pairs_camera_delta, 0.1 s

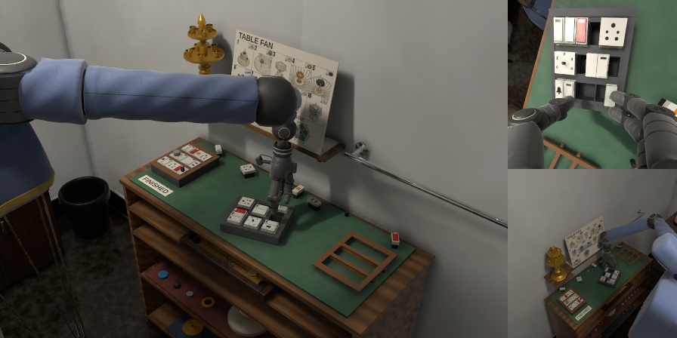R 82 112 1862, -4 90 44, 35 -40 85, 59, tips 0 -42 177, 15 40 178, -15 40 178. Base. Camera 1238, -1 -83 -56

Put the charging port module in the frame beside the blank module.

position x=+29 y=-16 z=+7 rotation rx=+6.8 ry=-7.5 rz=-10.4 grip=+2 thumb thumb_x=+0 thumb_y=-1 thumb_z=+0 index index_x=+0 index_y=+1 index_z=+0 middle middle_x=+0 middle_y=+1 middle_z=+0
